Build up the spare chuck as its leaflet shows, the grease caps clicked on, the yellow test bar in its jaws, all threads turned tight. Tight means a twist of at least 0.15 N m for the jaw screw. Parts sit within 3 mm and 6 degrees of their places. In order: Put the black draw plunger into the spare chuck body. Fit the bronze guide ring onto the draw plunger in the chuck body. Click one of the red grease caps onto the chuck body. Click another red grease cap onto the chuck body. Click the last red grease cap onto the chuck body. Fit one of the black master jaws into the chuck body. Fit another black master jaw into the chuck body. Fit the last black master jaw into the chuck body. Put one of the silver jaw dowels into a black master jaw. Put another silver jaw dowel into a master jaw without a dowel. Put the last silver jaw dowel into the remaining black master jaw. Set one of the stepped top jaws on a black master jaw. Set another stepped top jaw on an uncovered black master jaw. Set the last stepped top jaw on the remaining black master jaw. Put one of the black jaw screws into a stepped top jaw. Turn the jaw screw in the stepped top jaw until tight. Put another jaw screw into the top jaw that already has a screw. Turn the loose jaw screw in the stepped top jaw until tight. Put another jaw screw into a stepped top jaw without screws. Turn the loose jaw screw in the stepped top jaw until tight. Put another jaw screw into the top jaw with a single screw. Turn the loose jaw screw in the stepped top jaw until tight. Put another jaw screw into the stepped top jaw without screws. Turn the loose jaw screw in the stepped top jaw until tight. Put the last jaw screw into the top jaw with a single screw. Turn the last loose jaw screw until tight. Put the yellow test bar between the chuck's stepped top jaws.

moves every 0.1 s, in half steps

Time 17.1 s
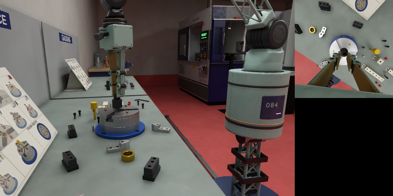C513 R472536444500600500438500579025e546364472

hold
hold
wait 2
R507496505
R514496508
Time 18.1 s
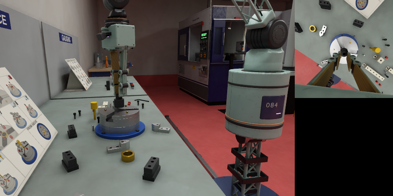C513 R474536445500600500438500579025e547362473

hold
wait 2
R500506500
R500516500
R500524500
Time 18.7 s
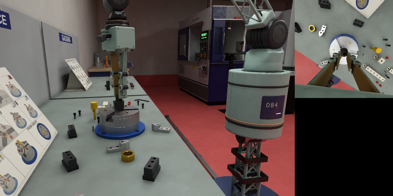C513 R474538445500600500438500579025e546363472

R500524500
R500524500
R500524500
R502520501
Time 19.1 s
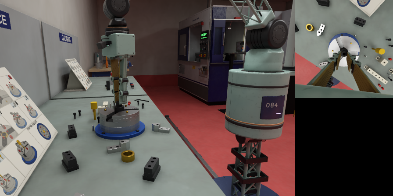C513 R474544445500600500438500579025e543367471

R502514501
R500508500
R500504500
R500502500
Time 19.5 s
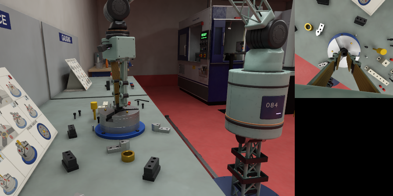C513 R474546445500600500438500579025e542368471

hold
hold
hold
R500506500
R500514500
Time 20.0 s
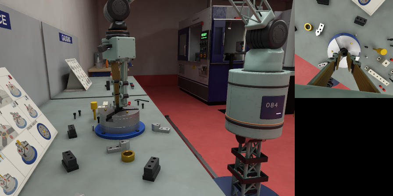C513 R474546445500600500438500579025e541368471

R500518500
R500512500
R500506500
R500504500
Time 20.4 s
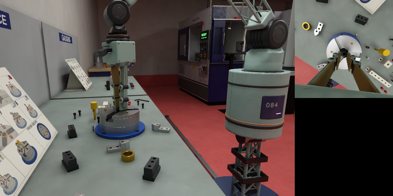C513 R474550445500600500438500579025e540370470

R500502500
hold
hold
R500502500500500500511
hold
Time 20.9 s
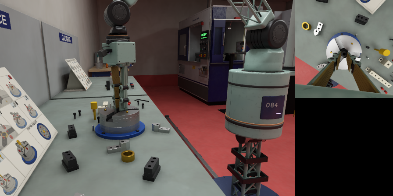C513 R474550445500600500438500579025e539371470

hold
hold
hold
hold
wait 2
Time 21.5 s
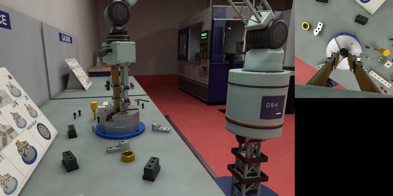C513 R474550445500600500438500579036e540370470

R500492500
R501482496500500500521
R503474482500502500500
R507472460500506500500
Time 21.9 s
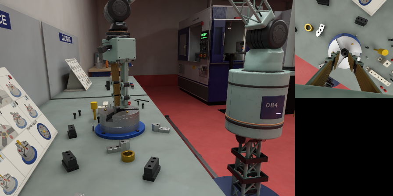C513 R474546442500600500439500580044e541369470

R514480428500512500500
R521488403500516500500
R523498387500518500500
R523506382500520500500
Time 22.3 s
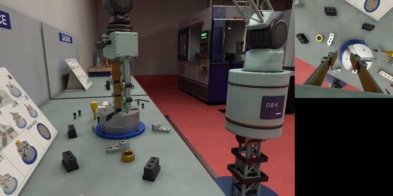C513 R479544422500600501449499586057e546369459

R522512384498520499500
R522520384498518499500
R523530389498518499500
R522540390496516500500
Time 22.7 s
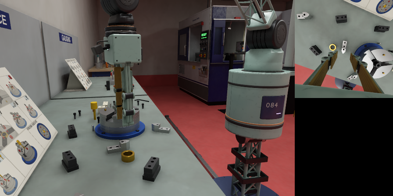C513 R483549398500600502462498592057e548375444

R519554404496514500500
R515562424496512500500
R510560454496508500500
R504544480
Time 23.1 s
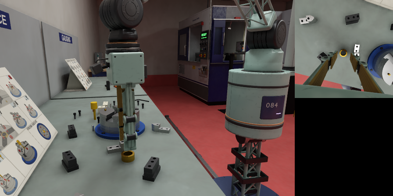C513 R486561384501600502469499595057e547386431

R500522496
hold
hold
hold
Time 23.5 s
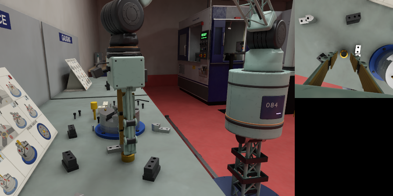C513 R486562384500600500469500595057e546387431

hold
hold
hold
R500510500
R502518501
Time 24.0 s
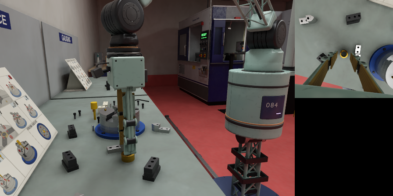C513 R486563384500600500469500595057e546388431

R500526500
R500524500
R500518500
R500510500
